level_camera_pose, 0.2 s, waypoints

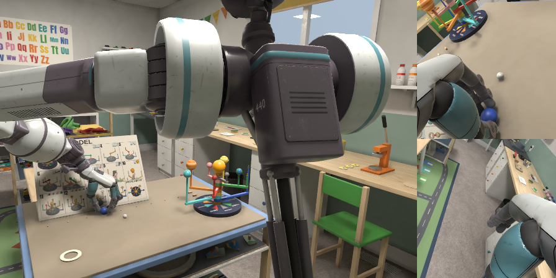R 278 184 1579, 0 100 1, -29 -1 96, 119, tips 21 -14 152, 30 130 154, 6 130 155. L -387 499 1073, 1 100 -1, -96 1 -29, 19, tips 21 -37 153, 34 -76 155, 9 -75 154. Camera 536, 1 20 98, 100 -3 0
R570546645500600501471499596119t500500500i500500500m500500500 L403625518501600499404501471019t500500500i500500500m500500500

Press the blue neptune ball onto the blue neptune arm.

R570546645500600500471500596119 L403625518501600500404501471004t500493498i499504498m500504499
